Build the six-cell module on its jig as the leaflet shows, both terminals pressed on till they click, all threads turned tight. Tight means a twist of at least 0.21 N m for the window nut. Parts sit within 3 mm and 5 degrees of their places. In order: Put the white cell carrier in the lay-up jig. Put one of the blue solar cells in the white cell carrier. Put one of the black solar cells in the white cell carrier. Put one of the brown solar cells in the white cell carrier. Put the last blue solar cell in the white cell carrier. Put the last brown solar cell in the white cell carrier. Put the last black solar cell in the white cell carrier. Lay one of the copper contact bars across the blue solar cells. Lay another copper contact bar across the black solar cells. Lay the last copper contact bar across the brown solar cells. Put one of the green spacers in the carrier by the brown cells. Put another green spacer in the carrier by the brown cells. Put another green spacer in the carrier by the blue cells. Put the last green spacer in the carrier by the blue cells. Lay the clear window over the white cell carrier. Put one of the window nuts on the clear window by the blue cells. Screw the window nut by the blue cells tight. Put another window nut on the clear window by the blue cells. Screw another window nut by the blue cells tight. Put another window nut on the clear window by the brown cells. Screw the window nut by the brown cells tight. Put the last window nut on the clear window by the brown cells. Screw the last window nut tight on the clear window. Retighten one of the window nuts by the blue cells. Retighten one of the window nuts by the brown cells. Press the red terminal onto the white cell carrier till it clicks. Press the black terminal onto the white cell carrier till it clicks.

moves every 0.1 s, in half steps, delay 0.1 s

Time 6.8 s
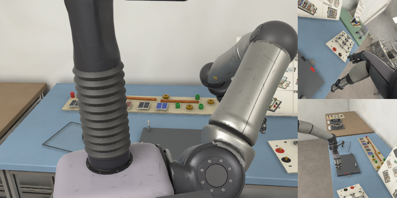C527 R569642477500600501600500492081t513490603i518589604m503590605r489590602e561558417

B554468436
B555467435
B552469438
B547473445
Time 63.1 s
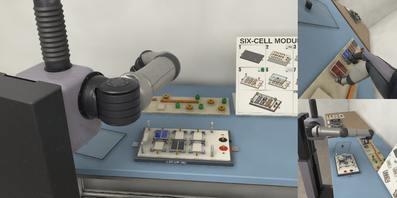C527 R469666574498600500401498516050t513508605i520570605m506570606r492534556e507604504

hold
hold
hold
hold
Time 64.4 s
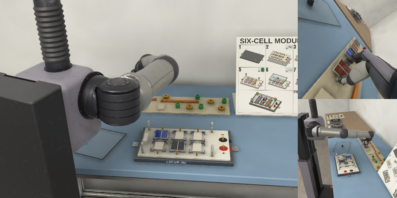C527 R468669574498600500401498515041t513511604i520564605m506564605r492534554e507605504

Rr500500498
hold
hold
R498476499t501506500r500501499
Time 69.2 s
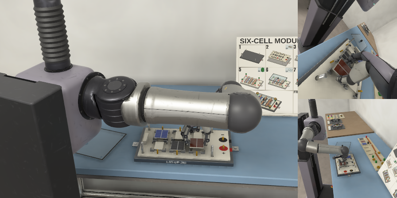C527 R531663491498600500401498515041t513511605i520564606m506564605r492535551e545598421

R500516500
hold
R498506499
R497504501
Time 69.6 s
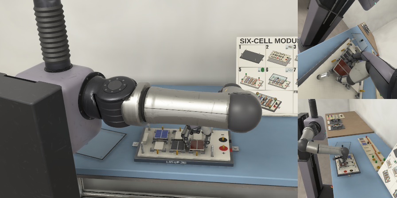C527 R531665491498600500401498515041t513511605i520564606m506564605r492535551e545598422

R497504501
hold
hold
Rt502506499i499496499r500500499
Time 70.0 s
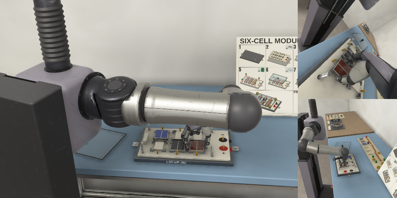C527 R531666491498600500401498515041t513511605i520564606m506564605r492535551e545598422

hold
hold
hold
Rt500503500i500499500m500499500
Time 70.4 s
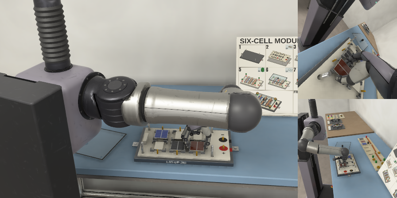C527 R531666491498600500401498515041t514511604i520564605m506564605r492535550e545598422

Rt499500500i501500500m500501500
Rt500498500i500501500m500502500
Rt500497500i500503500m500503500
Rt500496500i499504500m500504500
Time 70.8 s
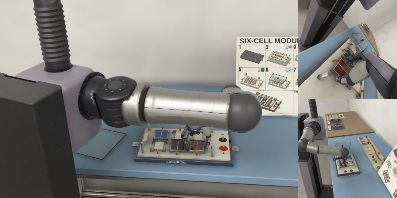C527 R531666491498600500401498515045t514509604i520565605m506566605r492535550e545598422

Rt500498500i500505500m500505500r500500501
Rt499500500r500499503
Rr500499504
R500500500t499501500
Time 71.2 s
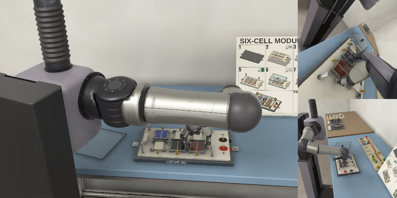C527 R531666491498600500401498515051t513507604i520570605m506570605r492534553e545598422

hold
R500500500
R500500500
hold
R500500500
hold
Rr500500501
hold
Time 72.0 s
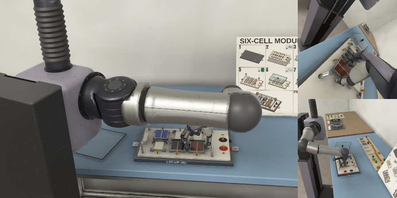C527 R531666490498600500401498515050t513508604i520570605m506571605r492534555e545598422

hold
R499472502t500501500
R495444504
R481408521
R457392541
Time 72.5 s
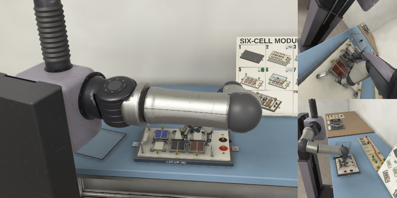C527 R530658492498600500401498516050t513508604i520570605m506571605r492534555e545597421

R426406575
R398438605
R381470627e514462627
R372488635e505468647
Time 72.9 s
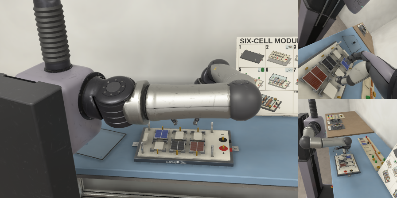C527 R518648505498600500401498515050t513508604i520570605m506571605r492534555e547591432

R368496637e492472660
R367500636502502501500e478480662
R367500636
R366500638
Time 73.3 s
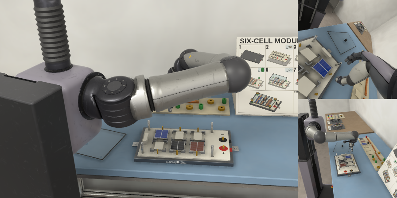C527 R499647526498600499401498516050t513508604i520570605m506571605r492534555e545587458

R366500638
R366500638
R366502638
R366500638
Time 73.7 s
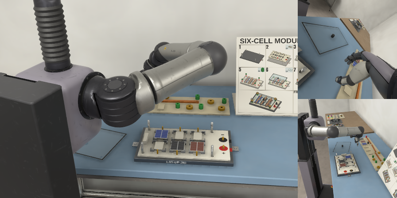C527 R479647548498600499401498516050t513508604i520570605m506571605r492534555e533587482

R366500638
R368504635
R379530623
R397558604
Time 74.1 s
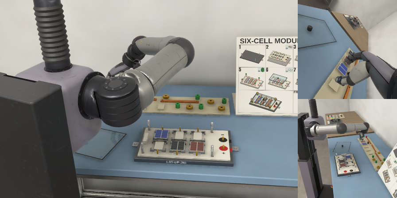C527 R459648569498600499401498516050t513508604i520570605m506571605r492534555e512591502

R431578569
R462582537
R486562513
hold
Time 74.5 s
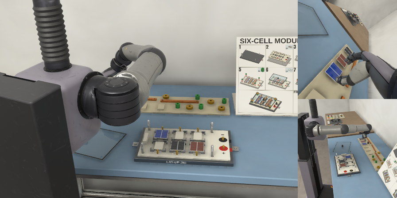C527 R450660577498600499401498516050t513508604i520570605m506571605r492534555e497601508

hold
hold
hold
hold
hold
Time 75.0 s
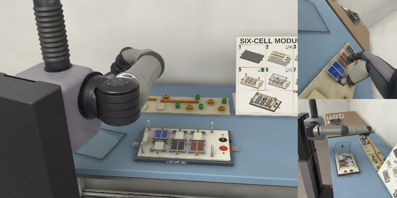C527 R450662578498600500401498516050t513508604i520570605m506571605r492534555e496602508

hold
hold
R499498497
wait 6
R499510497502500501500
R499520494
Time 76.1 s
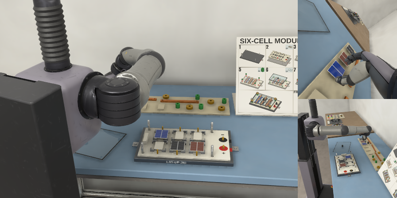C527 R450662577498600500401498516050t513508604i520570605m506571605r492534555e497602508

R499530494
R499534494
R499530497
R499524497
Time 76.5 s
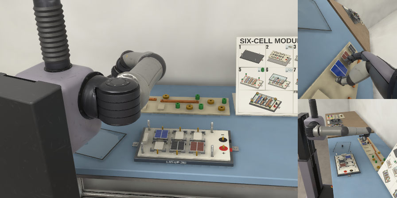C527 R450666577497600501401497516050t513508604i520570605m506571605r492534555e497605508

R498514499
hold
hold
hold
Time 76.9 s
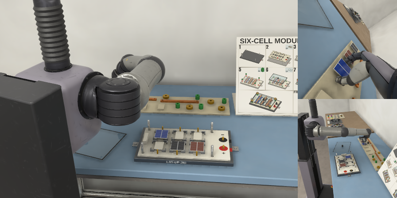C527 R450669577497600501401497516050t513508604i520570605m506571605r492534555e496606508

hold
hold
Rt500506500i500495500m500495500
hold
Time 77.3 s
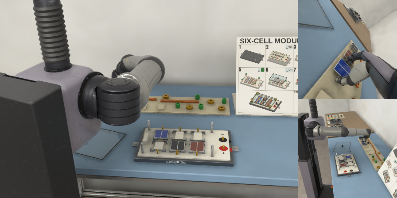C527 R450669577497600501401497516049t513508604i520570605m506571605r492534555e496606508

Ri500495500m500495500
Rt500499500i500499500m500495500
Rt500503500i500499500m499499500
Rt500506500i500498500m499499500r500501498
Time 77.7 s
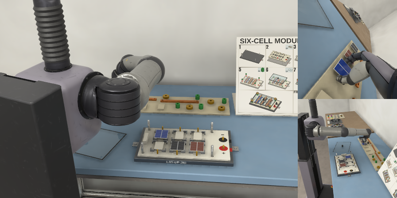C527 R450669577497600501401497516042t513511604i520566605m506565606r492534555e496606508

Rt500507500i500497500r500500497
Rm500498499
Rm500497499r500500498
Rr500501498
Rt500505499
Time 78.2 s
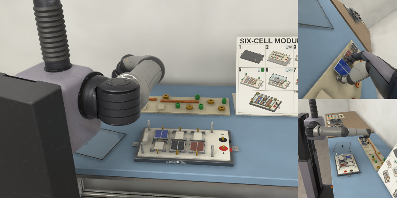C527 R450669577497600501401497516041t513513605i520566606m505566605r492534551e496606508

hold
hold
R499478497
R499452497
R504416491
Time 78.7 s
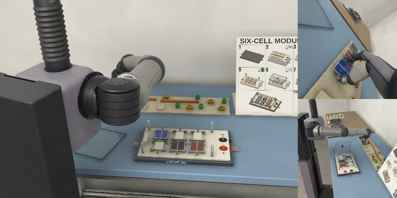C527 R450667577497600501401497516041t513512604i520566606m505566605r492535551e497605507

R512392479
R531392448
R551410416
R569442387
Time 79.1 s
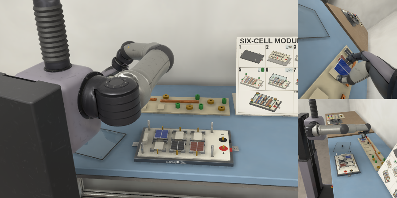C527 R454651571498600501401497516041t513512604i520566606m505566605r492535551e508594503

R578470369
R582488360
R584496358
R585498357
